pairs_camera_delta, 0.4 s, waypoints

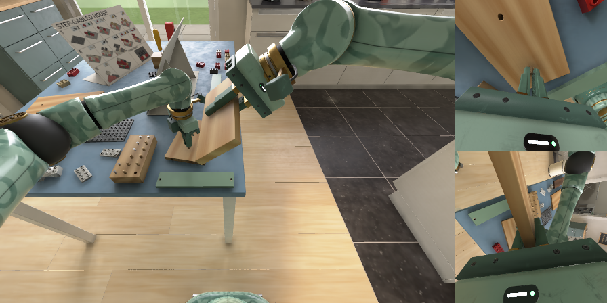R -24 -77 343, -77 42 49, -64 -50 -58, 15. L -138 -32 596, -3 66 75, 61 61 -51, 6. Base. Head 0 50. Camera 482, 0 -64 -77

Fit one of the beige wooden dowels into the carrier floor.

R: position x=+0 y=-1 z=+0 grip=-15 | L: position x=+0 y=+4 z=+5 rotation rx=+0.6 ry=+0.1 rz=-0.1 grip=-6 | base forward=+0 left=-1 turn_left=+0.0
